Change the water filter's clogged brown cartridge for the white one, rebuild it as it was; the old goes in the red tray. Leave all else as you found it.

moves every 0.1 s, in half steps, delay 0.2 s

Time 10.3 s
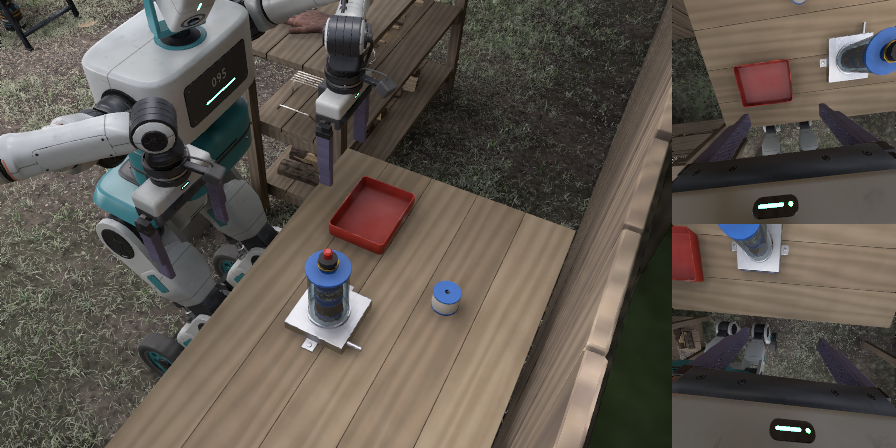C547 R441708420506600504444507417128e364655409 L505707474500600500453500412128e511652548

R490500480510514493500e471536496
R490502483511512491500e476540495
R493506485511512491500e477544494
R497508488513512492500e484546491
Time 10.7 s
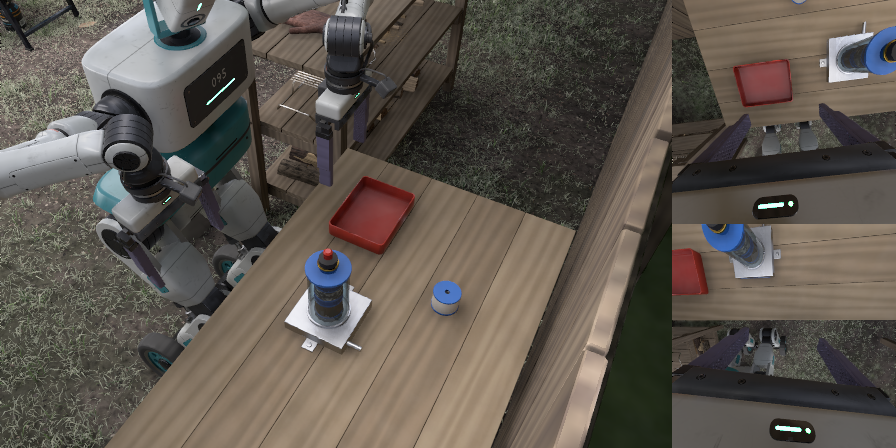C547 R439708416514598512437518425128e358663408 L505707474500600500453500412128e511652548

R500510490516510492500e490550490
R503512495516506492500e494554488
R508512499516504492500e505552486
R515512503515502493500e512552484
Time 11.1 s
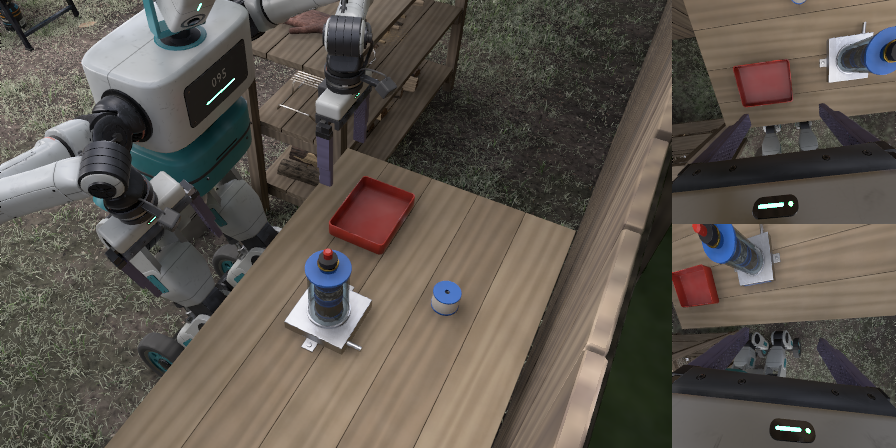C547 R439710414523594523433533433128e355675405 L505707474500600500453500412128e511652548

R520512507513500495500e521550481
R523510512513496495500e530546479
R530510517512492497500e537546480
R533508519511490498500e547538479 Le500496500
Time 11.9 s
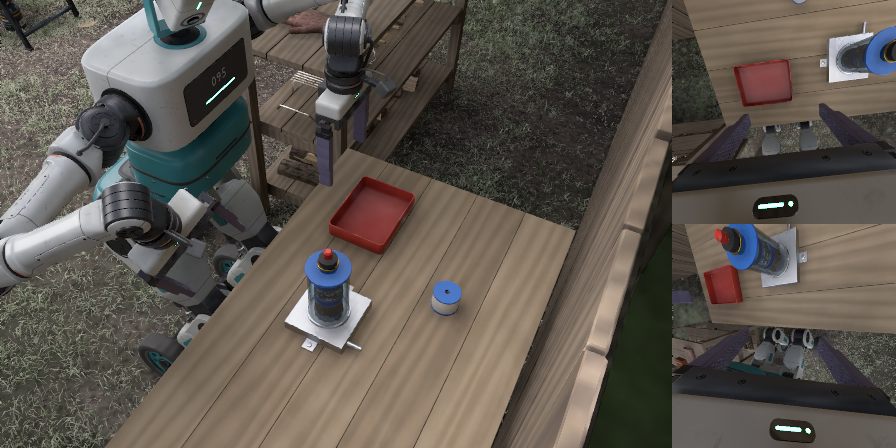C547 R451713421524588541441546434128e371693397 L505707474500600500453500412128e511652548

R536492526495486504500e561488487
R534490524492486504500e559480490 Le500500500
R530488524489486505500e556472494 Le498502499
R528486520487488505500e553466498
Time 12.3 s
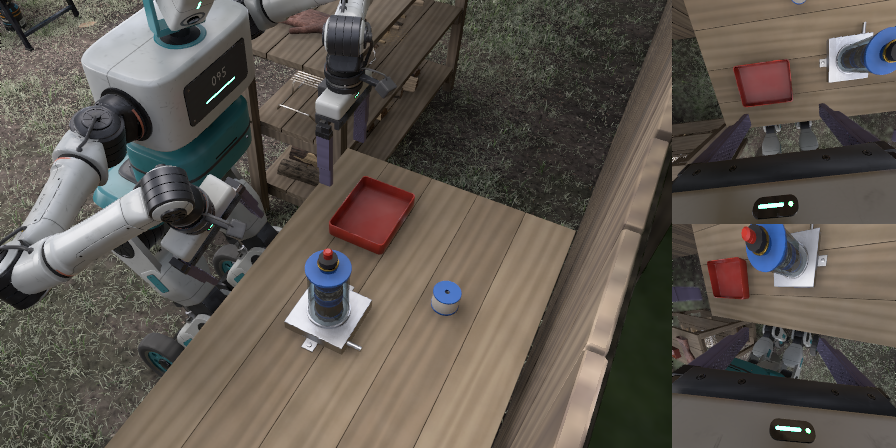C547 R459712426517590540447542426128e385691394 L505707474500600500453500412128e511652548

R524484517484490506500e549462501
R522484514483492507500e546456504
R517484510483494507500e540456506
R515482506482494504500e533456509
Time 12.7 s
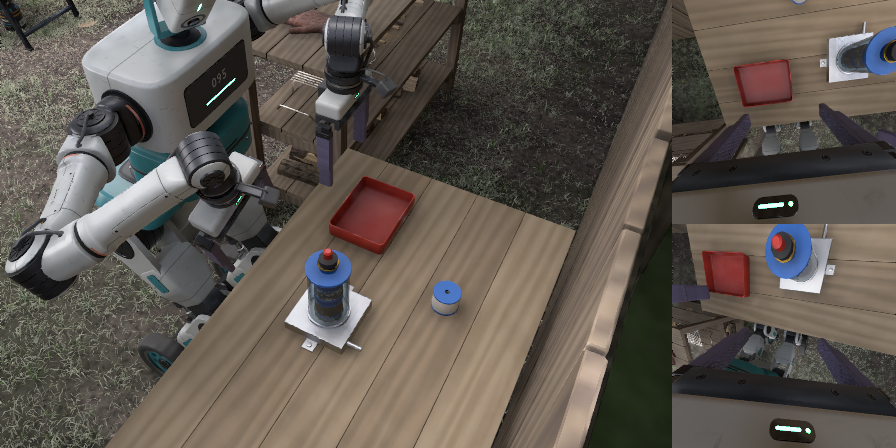C547 R465708430509595529452530418128e397682394 L505707474500600500453500412128e510652548

R512482504482496504500e529456511
R510482503482498504500e523456512
R508484499482498504500e521460512
R507484497483500503500e513464512
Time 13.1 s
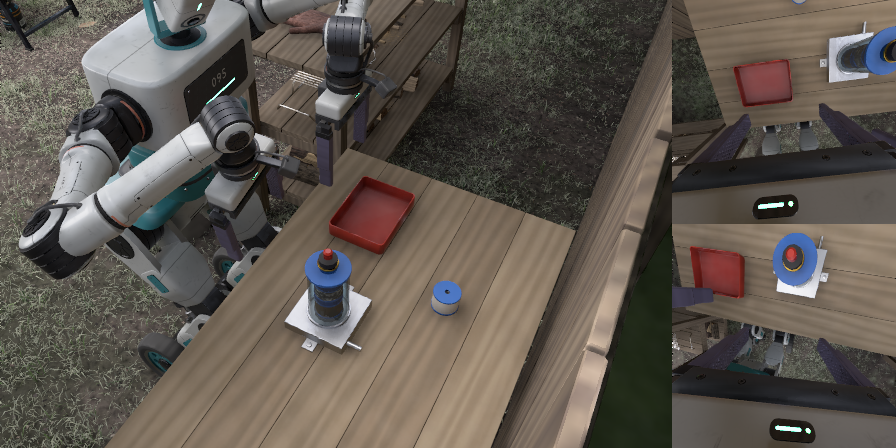C547 R468704431503599514454514412128e403672396 L505707474500600500453500412128e511652548

R505486496486500502500e511466513
R505488496488500503500e507472510
R502490497489500502500e509478509
R502492497492502501500e507484507
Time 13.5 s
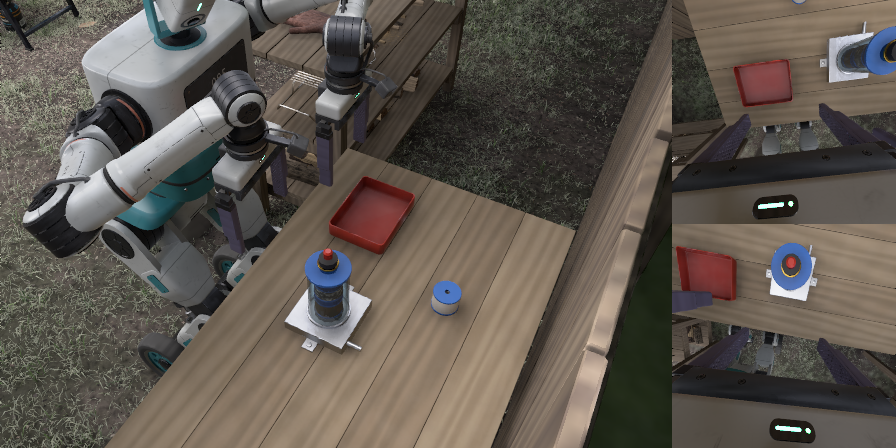C547 R469701430501600503454503412128e406664399 L505707474500600500453500412128e510652548

R501494498e501488506
R500496500497500500500
hold
R500500500
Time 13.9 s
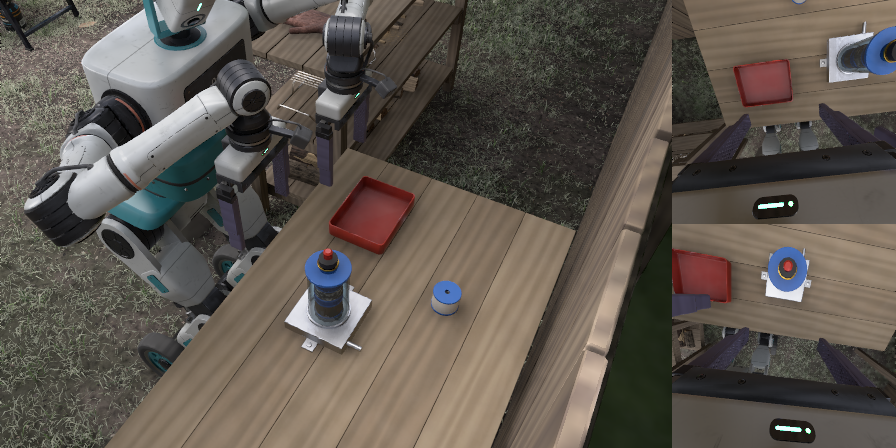C547 R469700430500600500453500412128e407662400 L505707474500600500453500412128e511652548

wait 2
B501500498
B504500489
B510500473
R500500497 B517499457
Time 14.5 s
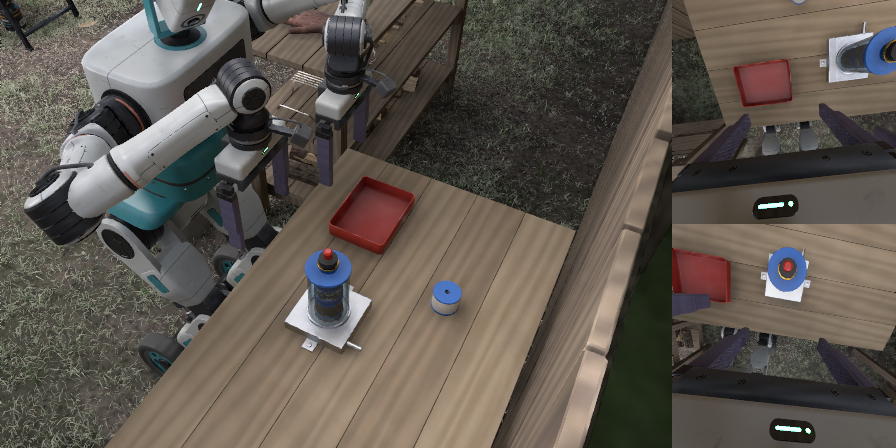C547 R469700430500600499452500412128e406661400 L505707473500600500453500412128e511652546

L499502497 B522499445
R499502497 B525499438
R498500499 L498500499 B526499434
B525498436
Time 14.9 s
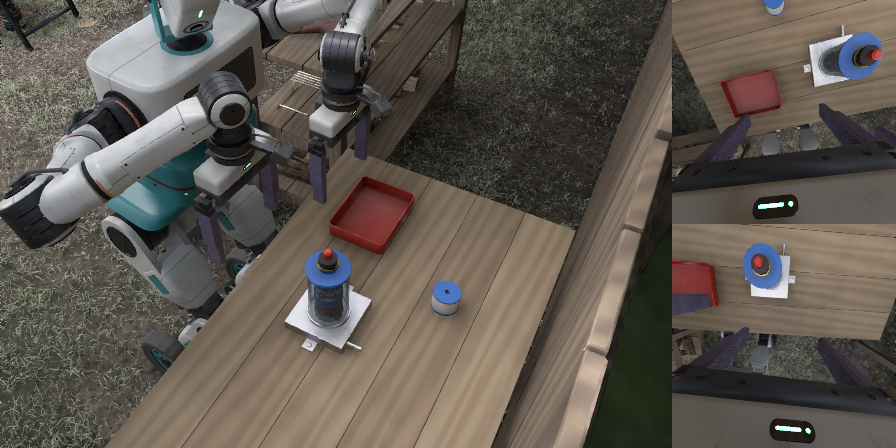C547 R459700416500600499438500421128e393662397 L502707453500600500439500421128e520652525

B522498443
B518499453
B513500467
R501500502 B506500483
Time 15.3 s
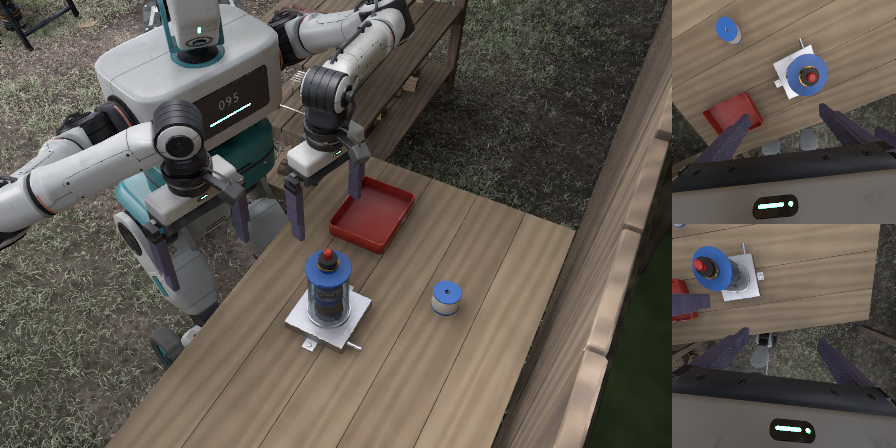C547 R448700404500600500426500432128e377662397 L496707434500600500427500432128e526652500

R503500503500500500500 L503500503
L501498502
hold
hold
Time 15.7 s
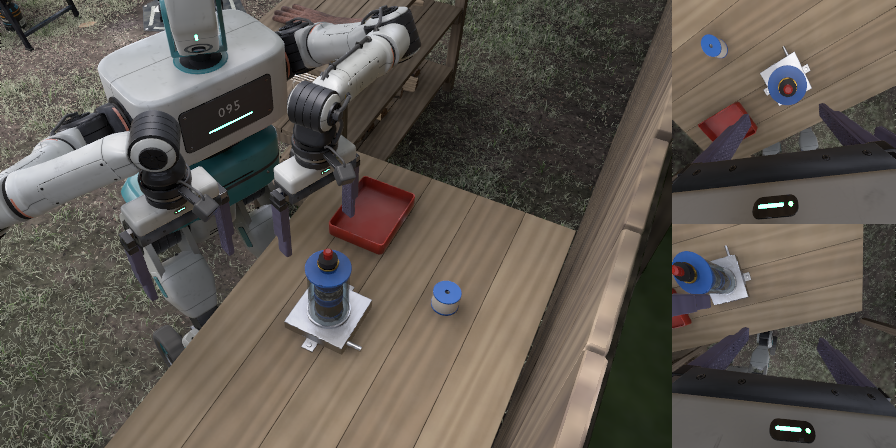C547 R444700402500600500423500436128e375662398 L494707429500600500424500436128e526652496

hold
hold
E503499
E521496
E549491
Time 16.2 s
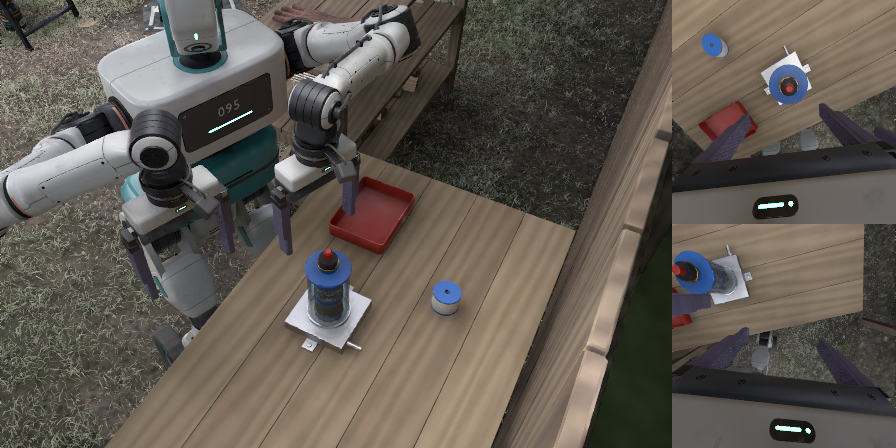C547 R444700402500600500423500436128e375662398 L494707429500600500424500436128e526652496

E574486
E582485
E567488
hold
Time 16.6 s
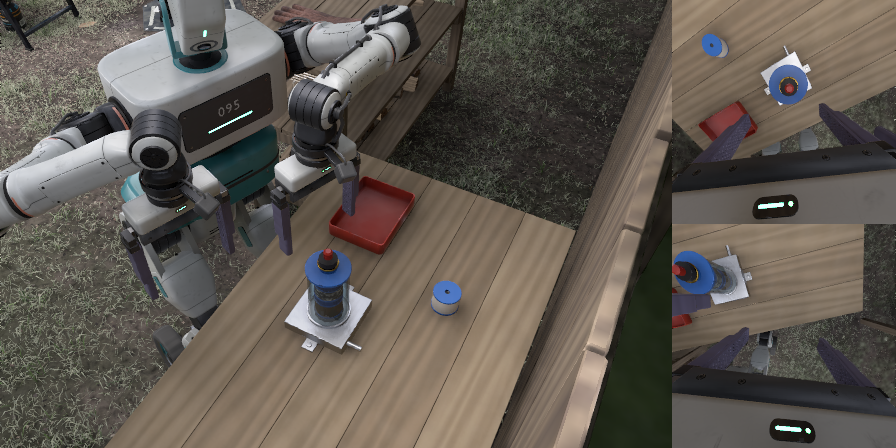C547 R444700402500600500423500436128e375662398 L494707429500600500424500436128e526652496

hold
hold
hold
hold
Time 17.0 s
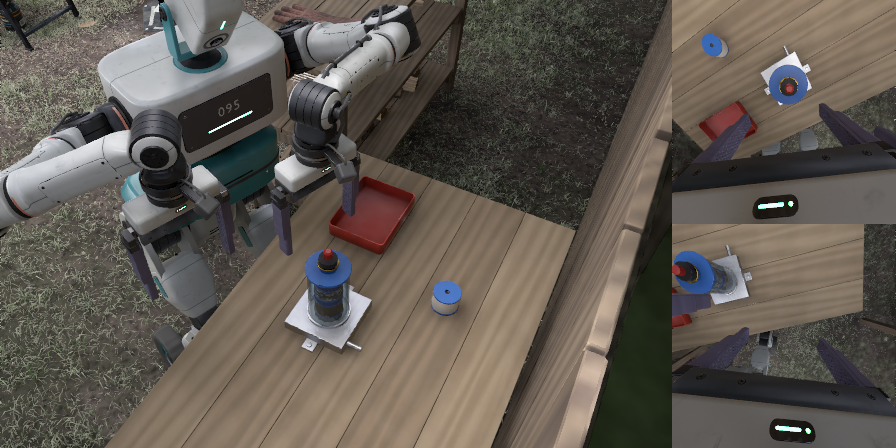C547 R444700402500600500423500436128e375662398 L494707429500600500424500436128e526652496

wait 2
R501500498500510500460e496490505 L502498497500508500460
R501500496500524500460e492478511 L504496495500520500460
R500498493500544500460e491470516 L506492489500538500460
R503496490500564500500 L509486484500556500500
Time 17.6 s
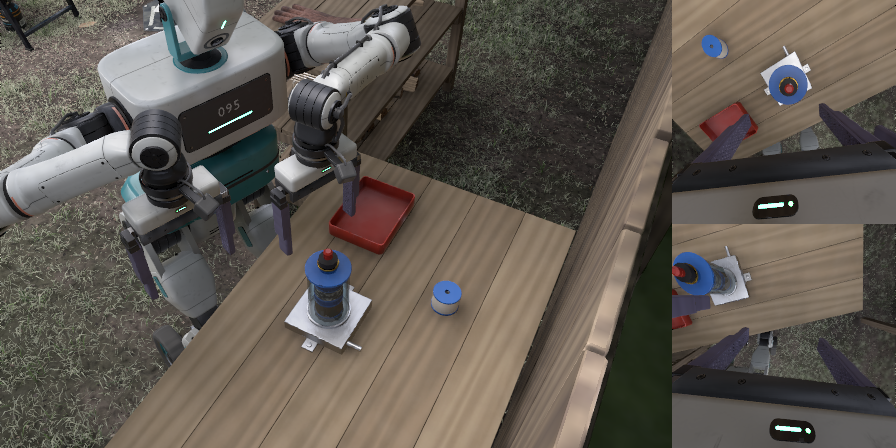C547 R444700402500600500420500440128e374659399 L494706429500600500421500439128e526652495

R504496485500580500500e497482510 L513484480500568500460
R503498482500588500460e497482510 L514482478500578500460
R504498485500592500460e500486507 L514482478500582500460
R504498485500594500500e501486506 L512484477498578499460
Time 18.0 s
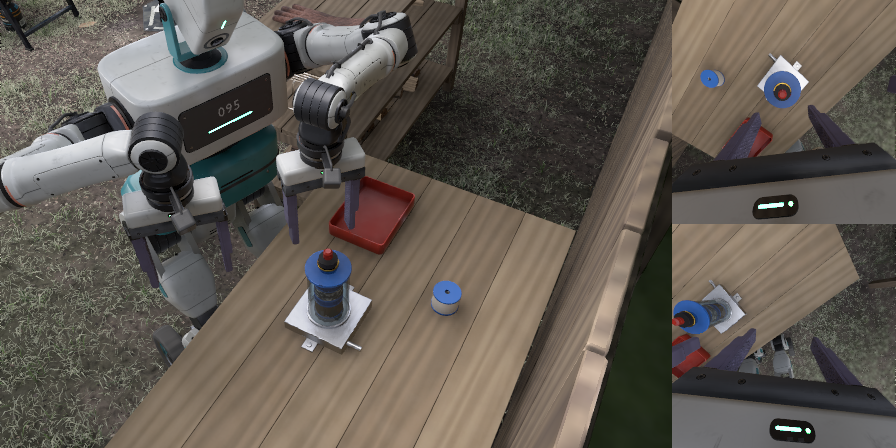C547 R445699399500600500401500489081e374654401 L496703425500600500402500480088e524655492

R504496485500594500500e500486507 L511492478498568499460
R504496485498594499500e502488507 L509496484498554499469
R504498485498584499500e500488507 L507502490500536500500
R502498487500572500500 L504506495501518498500
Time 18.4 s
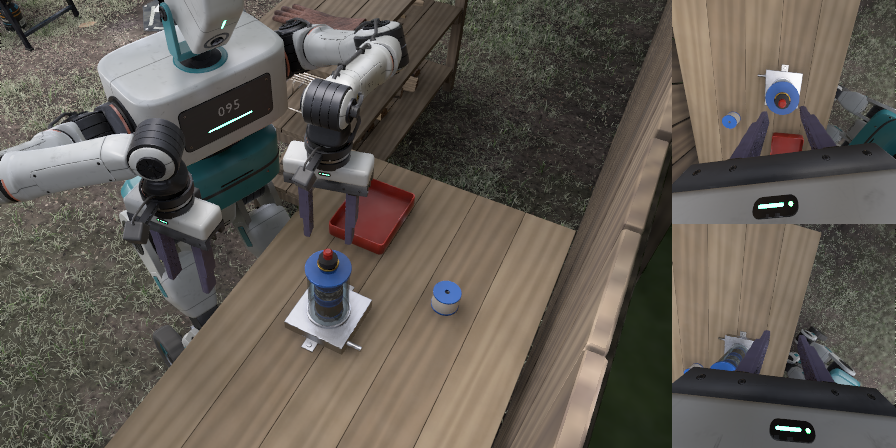C547 R446698396500600500418500558052e374652403 L499701420500600500406500535048e521656489

R502498491500552500500
R501498496500530500500 L500502500498502499500
R500498497500514500500 L500500500
hold
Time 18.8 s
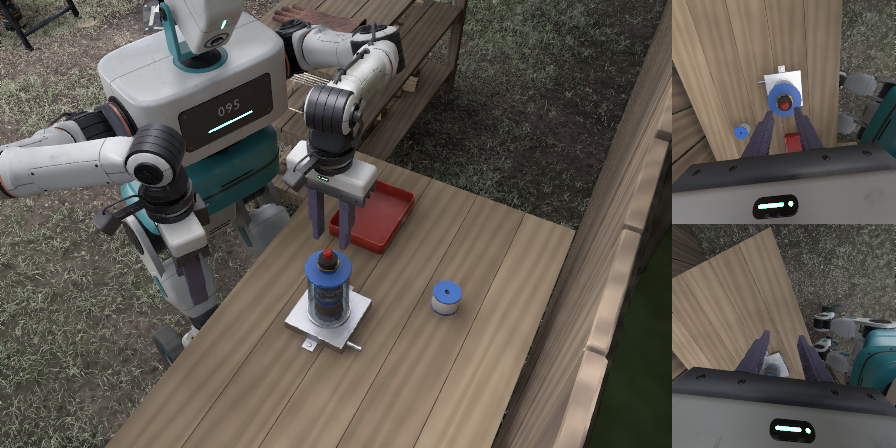C547 R446698393500600500455500589052e375650404 L500701419500600500412500547038e520656488

hold
R500500500500508500500 L497506498
R500500500500522500500 L495512496
R500500500500544500500 L494520495
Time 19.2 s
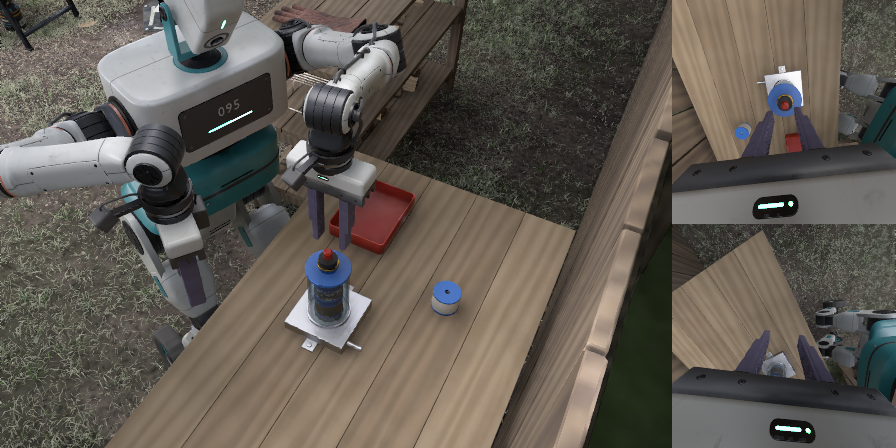C547 R446698393500600500461500592052e375650404 L499702419500600500412500547038e520657488

R502500501498564499500e497486510 L494526495502500501500
R502500501498580499500 L495526496
R500500500500588500500 L497522498
R500500500500582500500 L498514499
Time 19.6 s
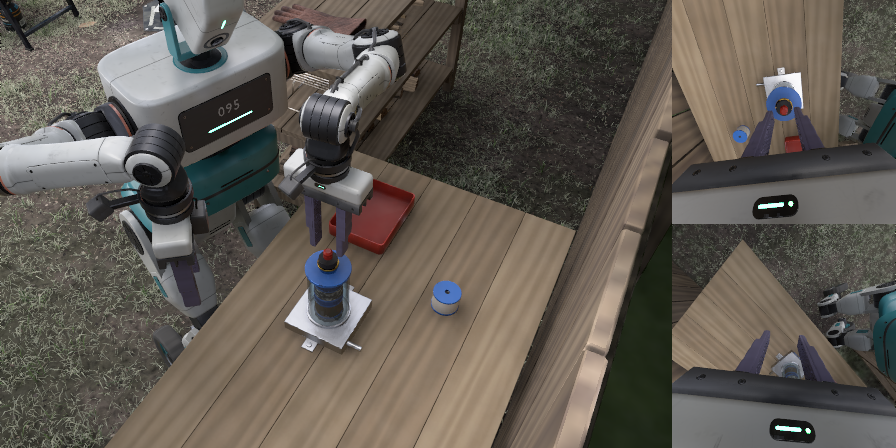C547 R446698393500600500497500600052e374647405 L498706418500600500412500547038e521659487

R500500500500572500500e499484512 L501506498
R500500500500552500500
R500500500500530500500 L500500500500500500462
R500500500500514500500
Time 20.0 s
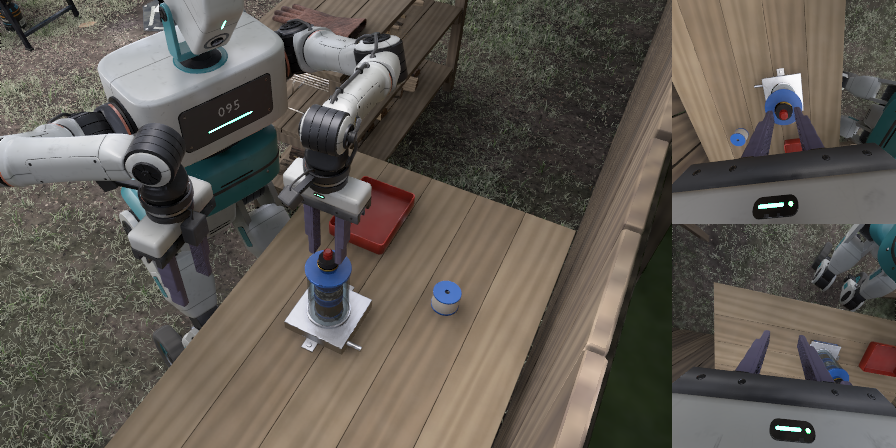C547 R446698393500600500557500582052e374645407 L498709418500600500412500547038e521660487

hold
hold
hold
hold
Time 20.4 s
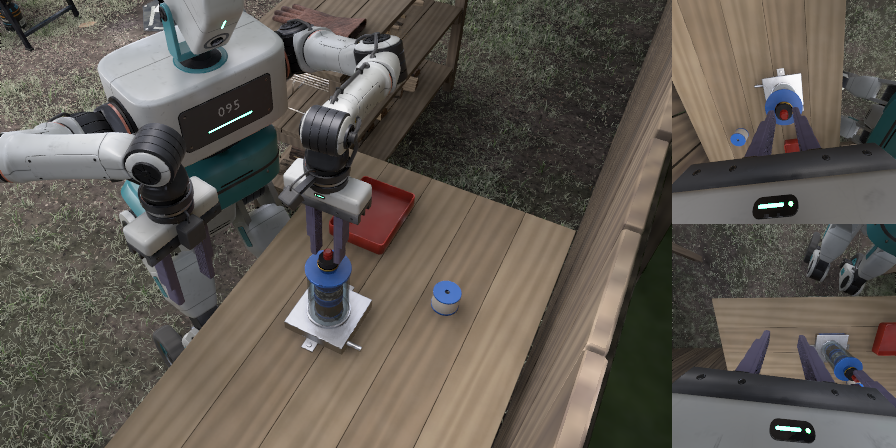C547 R446698393500600500562500579052e374644408 L498709418500600500412500547015e521660487

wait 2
L500498500
L500494500
L500488500
L500478500
L500468500
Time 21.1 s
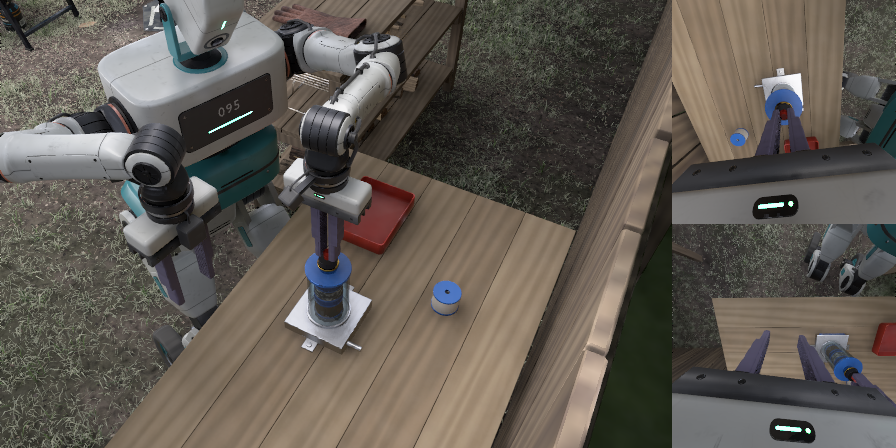C547 R446698393500600500561500579052e374644408 L498708418500600501412499547014e521660487

R500500500500502500500 L500474503
R510504503500510500500 L508488506
R522504511500520500500 L518498513
R543506522500538500500 L532516527e540502527
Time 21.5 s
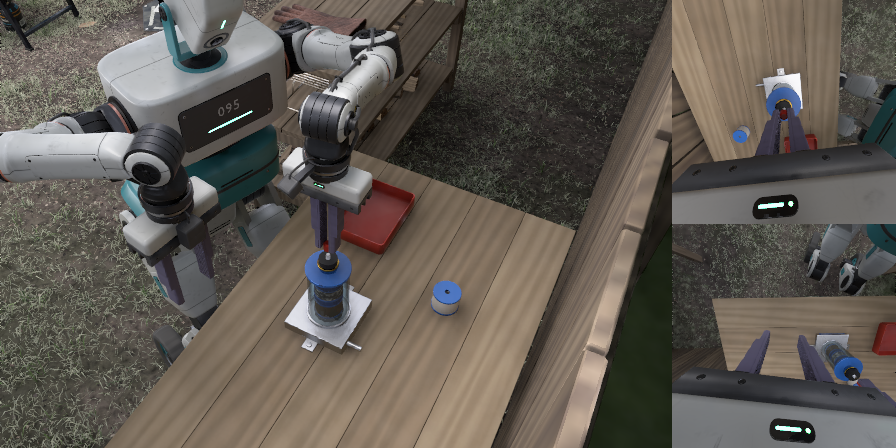C547 R448698394500600500566500575052e375644408 L499703419500600500412500547014e520658487

R564510531500558500500 L544536538500502500500e559510541
R578514539500574500500 L555552546
R588516543500582500500e580466527 L559562551500504500500
R591518545500586500500e586468535 L559564551
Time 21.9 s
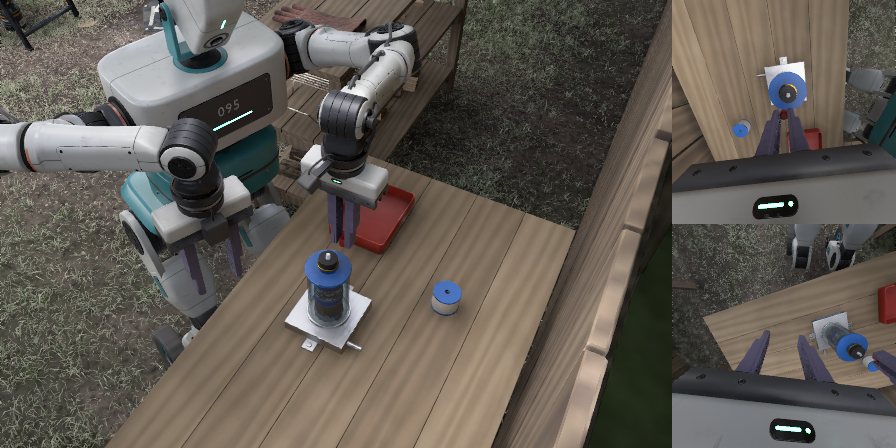C547 R463701401500600500593500537052e386639410 L510712428500600500412500548014e532661495

R591516545498586499500 L561564553502502501500
R592516544498586499500e586494529 L562564551502502501500
R590516543500586497500e585504526 L562564551500504500500
R582522541501578498500 L562564551
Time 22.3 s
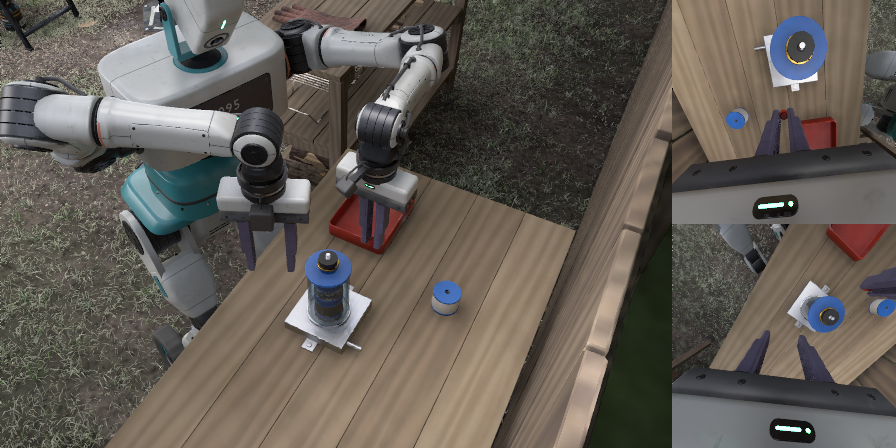C547 R481704410499600500598501479052e406634418 L522725438500600500413500550014e546669508

R571526535501568498500 L559564551
R549528524498550499500e548512516 L557566550502502501500e529530559
R530526513498530499500e527518498 L557566547502504501500e524526555
R514520505501514498500 L547562538
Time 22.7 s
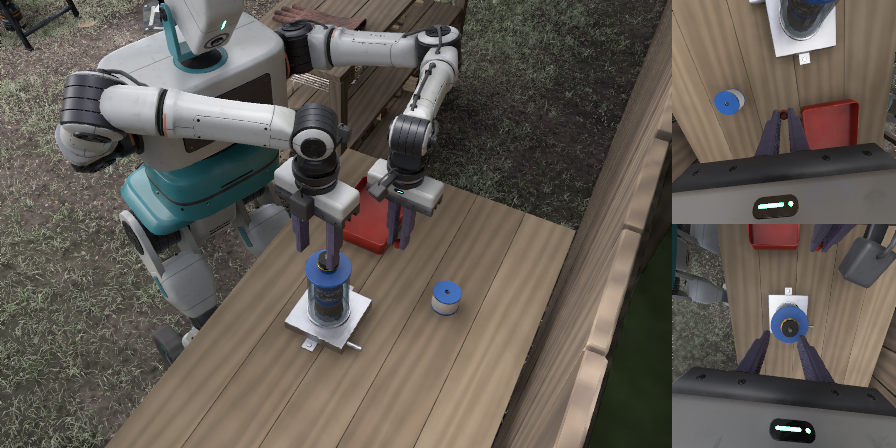C547 R497710418499600500573500432052e422636423 L537741451499600500415499552014e554677522

R504512501 L533558530
R500504500 L521546518500500497500
L510532507
L502518501
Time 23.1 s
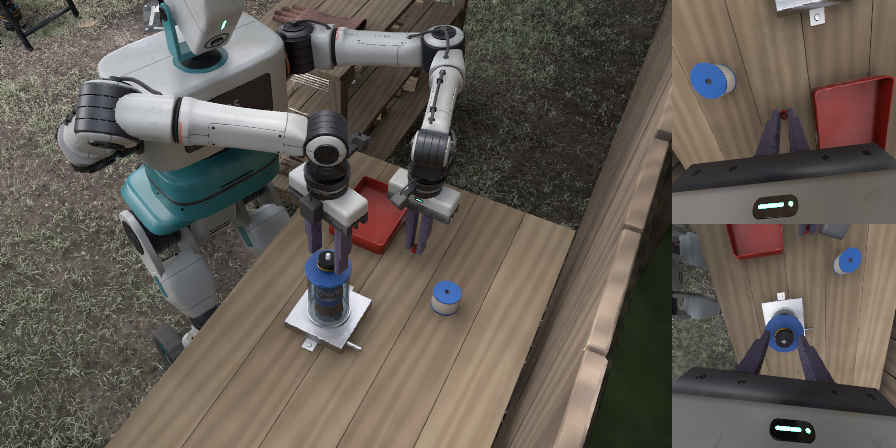C547 R498713418500600500571500429052e423638422 L543752456500600500415500553014e557683530

R500500500500500500460 L500508500500500500524
R500500500500500500460
R500500500500500500460
hold
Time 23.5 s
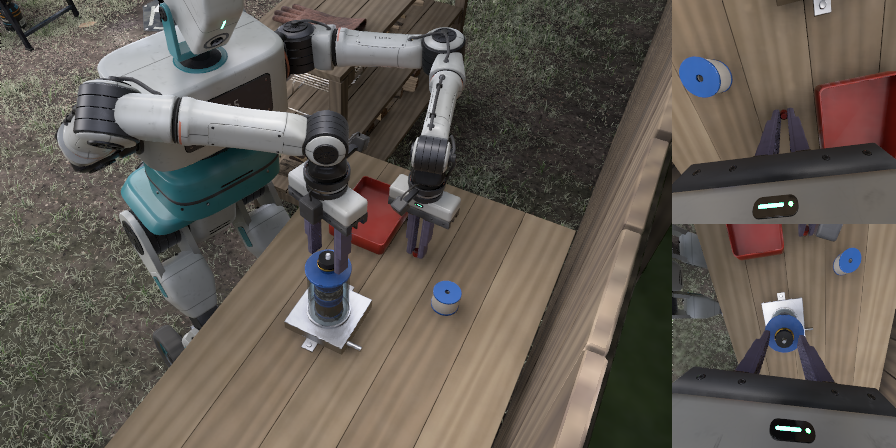C547 R498713418500600500571500429052e423638422 L543755456500600500415500553014e557684530

R500500500500500500467 L500502500
hold
hold
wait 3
R499500502500452500500 L500490500500500500540
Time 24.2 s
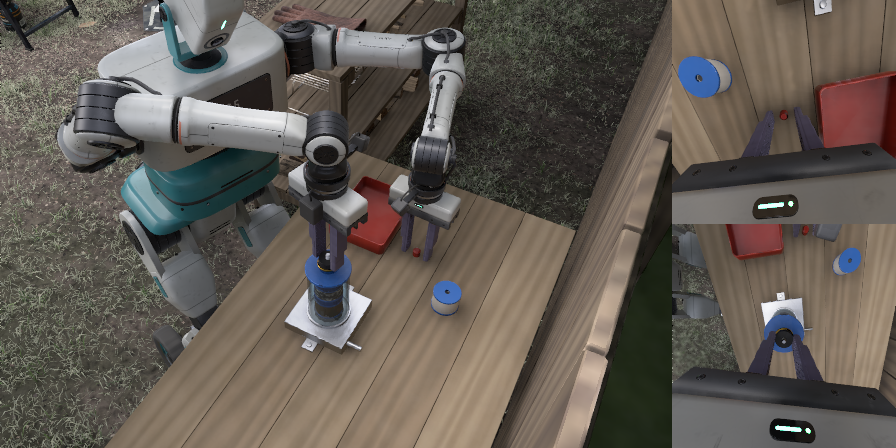C547 R498713418500600500571500429032e423638422 L543755456500600500415500553038e557684530

R499500502500404500500 L500476500500500500540
R499500502500390500500 L500454500500500500540
R499500502500388500500 L500436500500500500540
R500500500500388500500 L500420500502500501540e494462498
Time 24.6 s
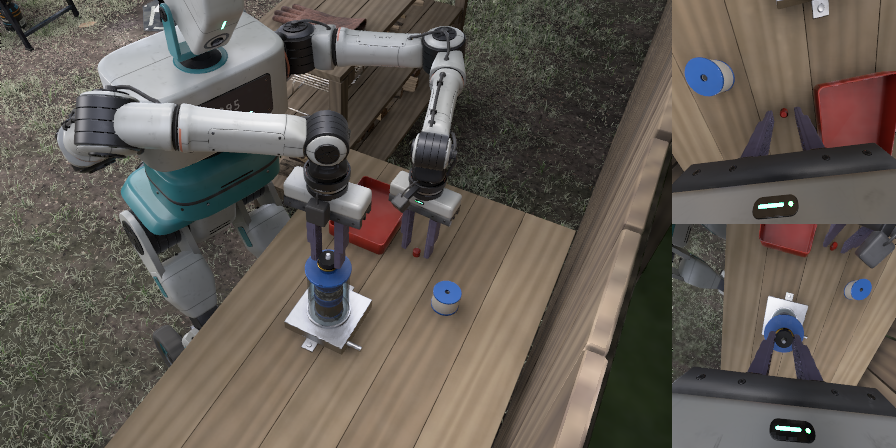C547 R498713418500600500598500479032e423641418 L544749456500600500415500553061e557682530

R500500500500390500500 L500412500502502501523
R500500500500390500500 L500418500
R500500500500388500500e501518486 L499430502
R500500500500388500500 L500450500
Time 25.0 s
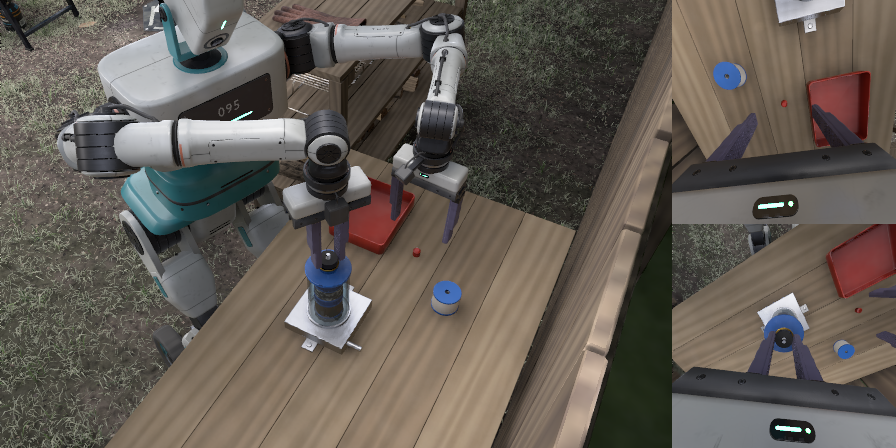C547 R498713418500600500573500568032e423647414 L544729456500600500416500553103e555674530

R500500500500390500500 L500470500
R500500500500390500500 L500488500
R499500502500390500500
R500500500500390500500e503514492
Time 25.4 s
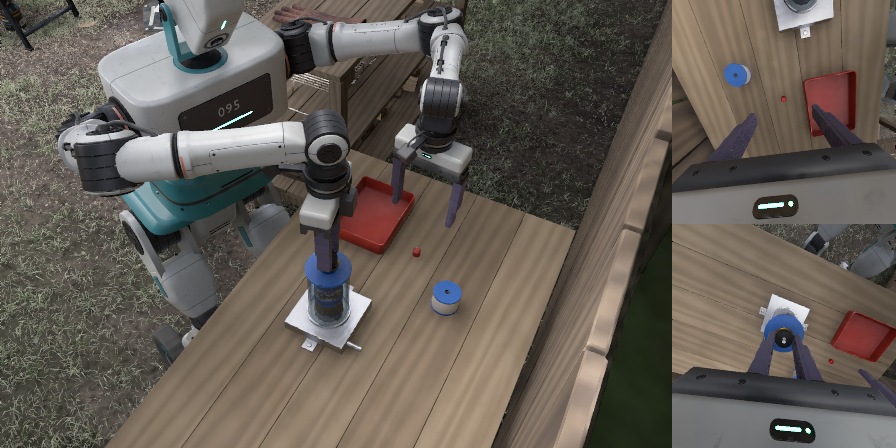C547 R498713418500600500507500600032e423651411 L543723456500600500416500554103e554671529

R499500502500388500500
R499500502499388502500
R499500502499388502500
R499500502500390500500
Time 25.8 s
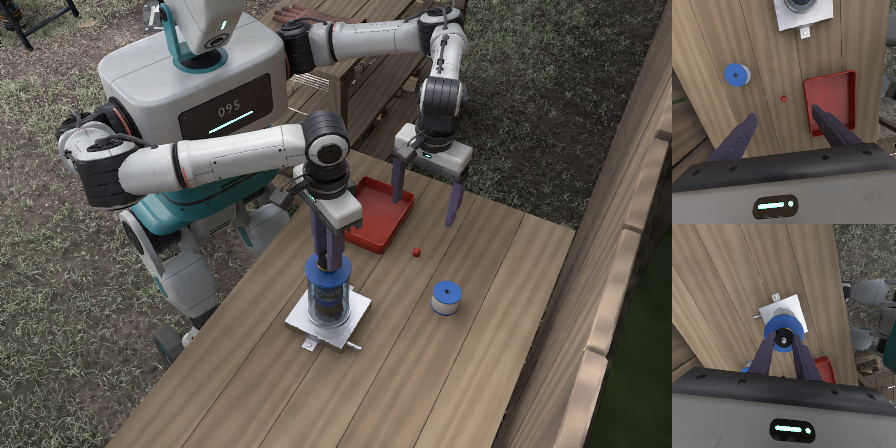C547 R498712418500600500422500563032e424655409 L543723456500600500416499554103e554671529

R499500502500390500500
R499500502500388500500e505510496
R499500502500388500500
R499500502500390500500
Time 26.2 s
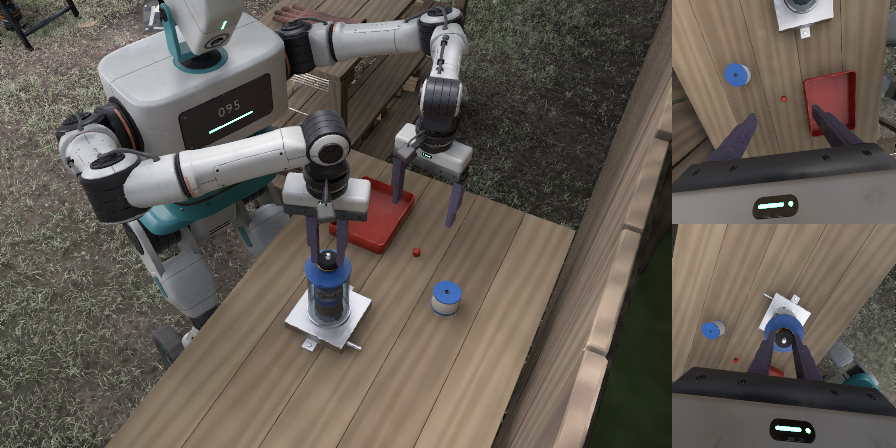C547 R498712418500600500402500482032e425659407 L543723456500600500416499553103e554671529

R499500502500390500500
R499500502499388502500
R499500502499396502500
R499500502500436500500
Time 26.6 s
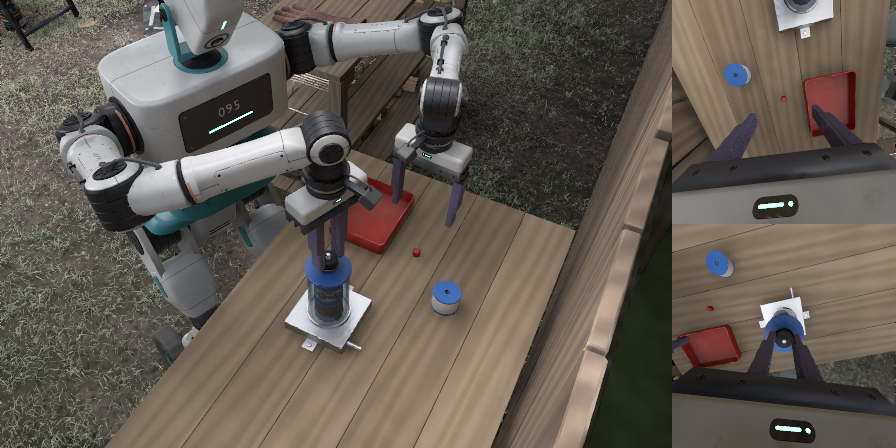C547 R498712418500600500448500415032e426663406 L543723456500600500416499553103e554671529

hold
hold
hold
R499500502500504500513
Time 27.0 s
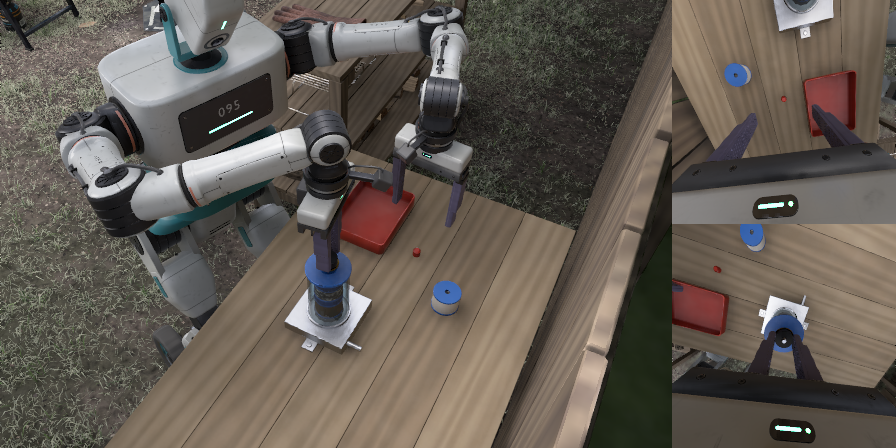C547 R498712418500600500464500407032e426664406 L544723456500600500416499553103e554671529

R499500502500516500500
R499500502500556500500e495484504
R499500502500596500500
R500500500500612500500
R501500498500616500500
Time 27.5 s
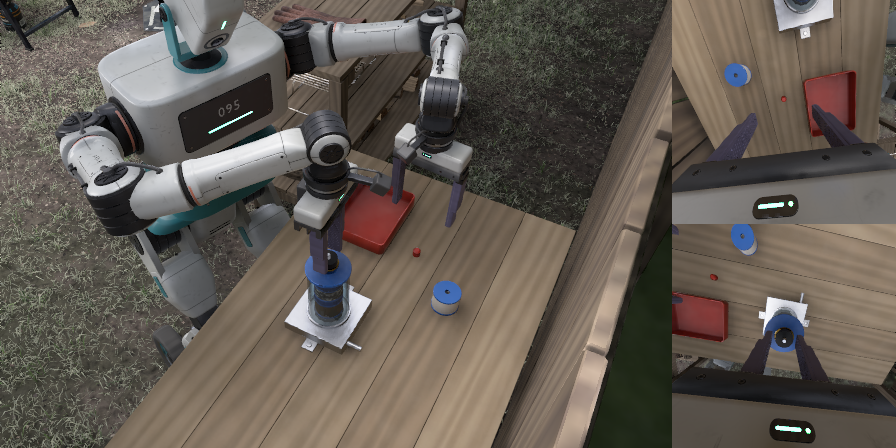C547 R498712418500600500438500421045e425661406 L543723456500600500416500553103e554671529

R500498500500616500500
R500500500500616500500
R500502500500616500500e494480508
R500500500500616500500
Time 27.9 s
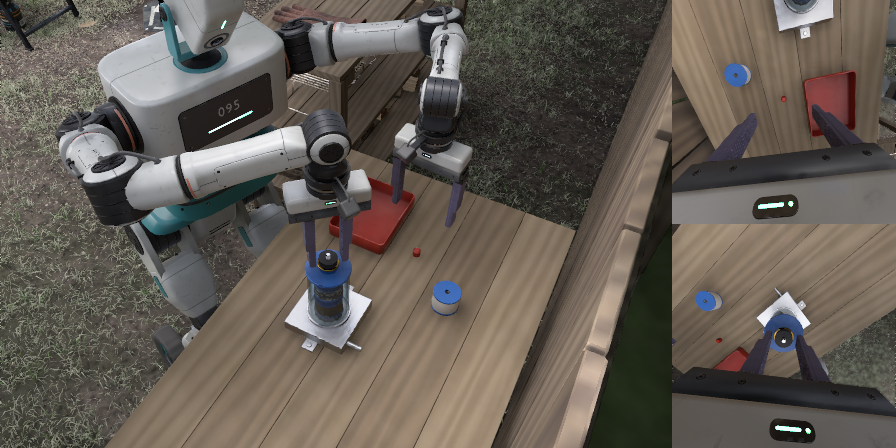C547 R498712418500600500400500509045e425659407 L543723456500600500416500553103e554671529

R500498500500616500500
R500500500500616500500
R500500500500614500500
R500500500498614499500e494476511
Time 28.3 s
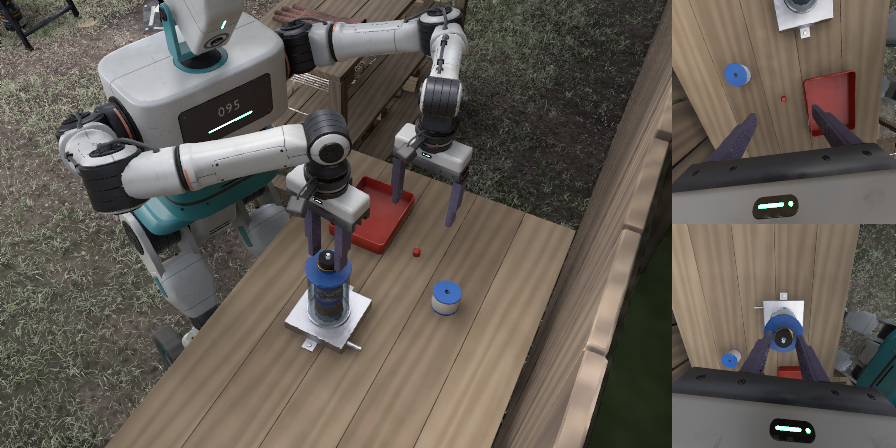C547 R498712418499600500436500577045e424655409 L543723456500600500416499553103e554671529

R500500500498616499500
R500500500501616498500
R500500500500616500500
R500498500500616500500e498476519
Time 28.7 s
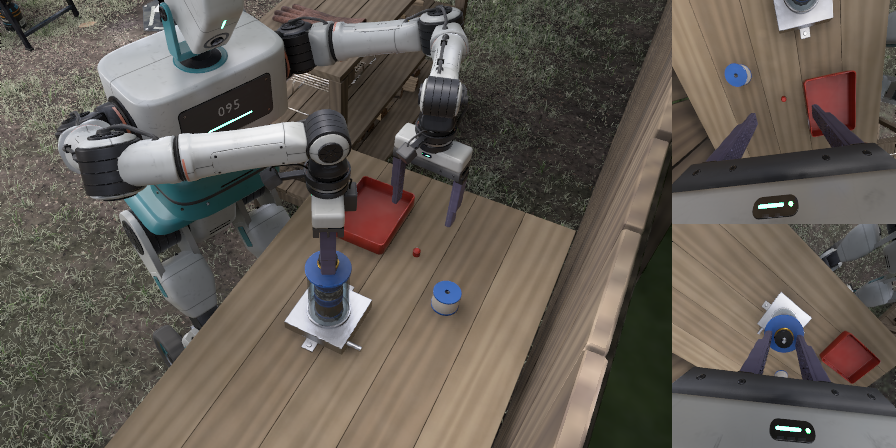C547 R498712418500600500530500595045e423650411 L543723456500600500416500554103e554671529

R500500500500616500500
R500500500500616500500 L500498500
R500500500500614500500
R500500500500614500500
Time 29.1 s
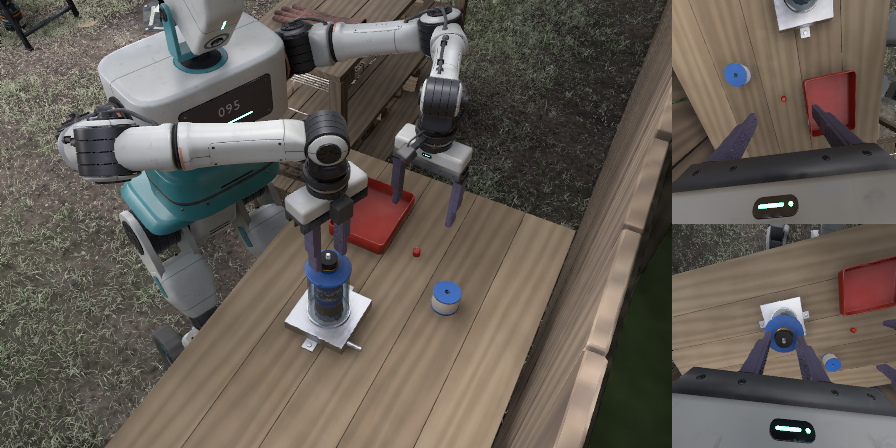C547 R498712418500600500589500546045e423645415 L543723456500600500415500553103e554671529

R500500500500616500500e501472526
R500498500499616502500
R500498500499616502500
R502500501500606500460
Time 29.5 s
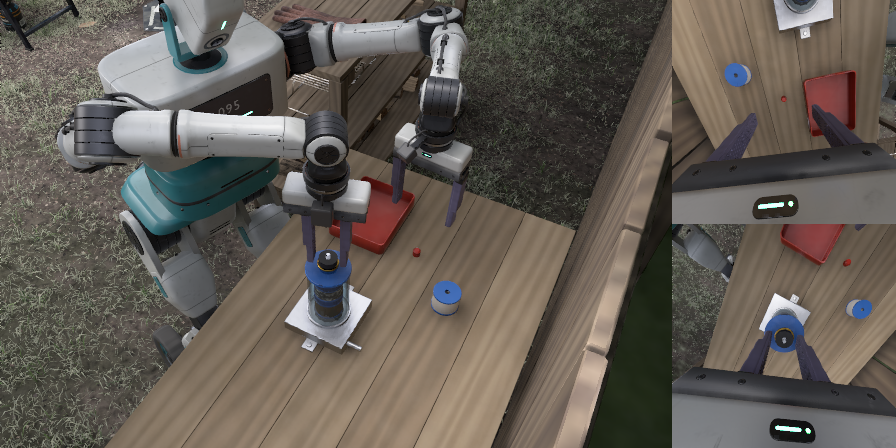C547 R498712418500600500591500460045e423640420 L543723456500600500416500553103e554671529

R500500500500564500460
R500500500500510500460
R500500500500450500500
R500500500500404500460
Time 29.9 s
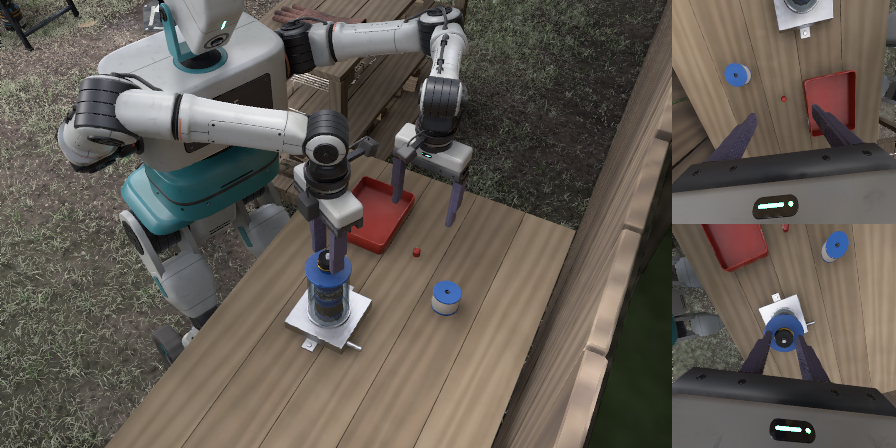C547 R498712418500600500553500416042e424637424 L543723456500600500416500554103e554671529

R499500502500386500500
R499500502500384500500
R499500502500384500500
R499500502500384500500e499520482
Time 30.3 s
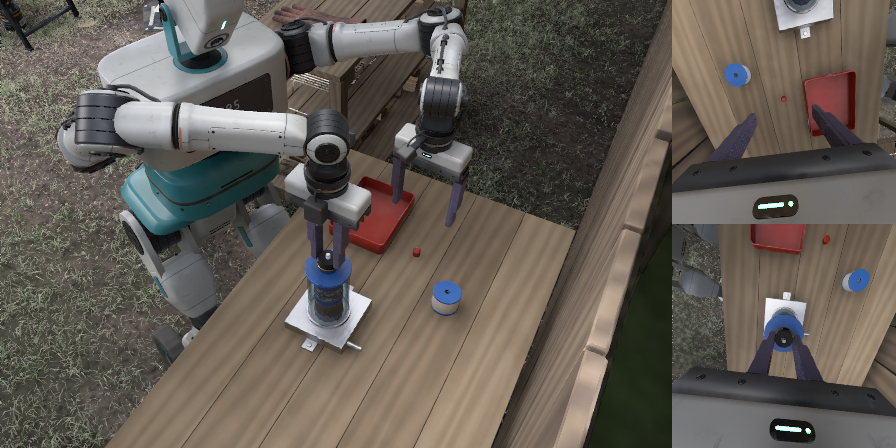C547 R498712418500600500595500469032e423642418 L544723456500600500416499553103e554671529

R499500502502384501500
R499500502502384501500
R499500502502384501500
R499500502502384501500e502518487
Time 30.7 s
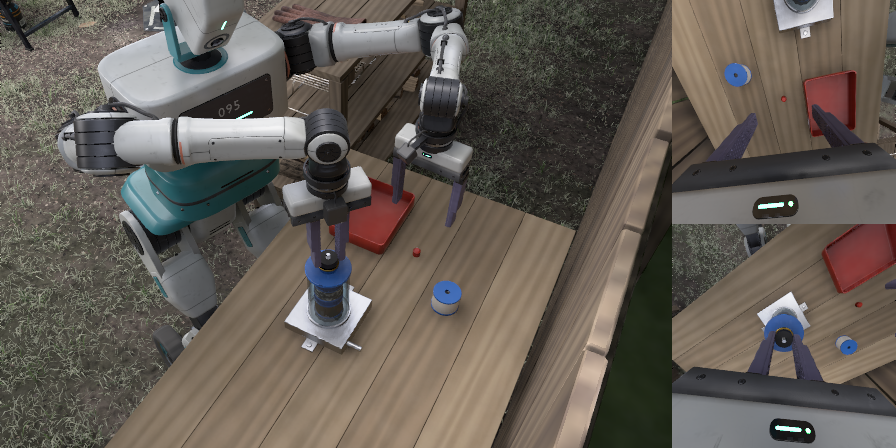C547 R498712418500600499584500555032e423647414 L544723456500600500415500553103e554671529

R499500502502384501500
R499500502500384500500
R499500502500384500500
R499500502500384503500
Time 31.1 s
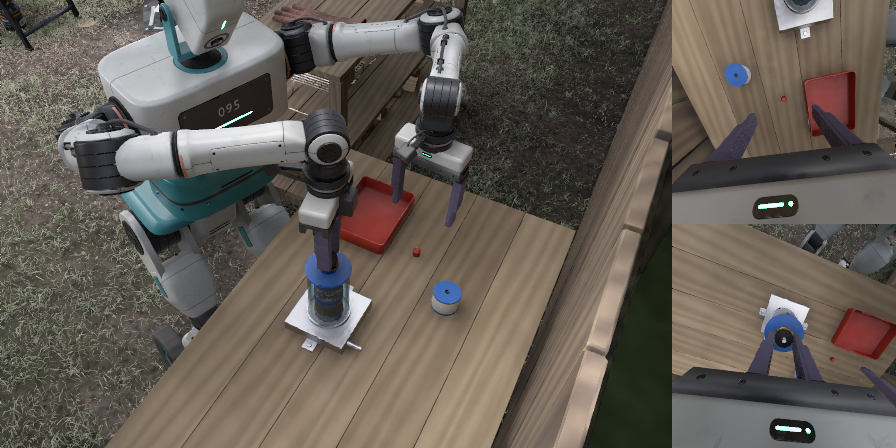C547 R498712418500600500498500600032e423652410 L544723456500600500416500554103e554671529

R499500502499384502500e505516494
R499500502500384500500
R499500502500384500500
R499500502500384500500
